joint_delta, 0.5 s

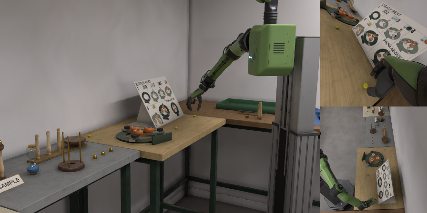R joints -53 77 53 37 77, 221 -676 58, 0 0 -100, 100 -1 0, 34, tips 15 22 124, 23 71 126, 6 71 126, -10 40 66. Torso joints 852. Base. Camera 916 1727 537, -18 -97 -18, -98 19 1

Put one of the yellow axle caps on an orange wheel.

R521451590270623500t500500500i501500500m500500500r500500500 B500500500
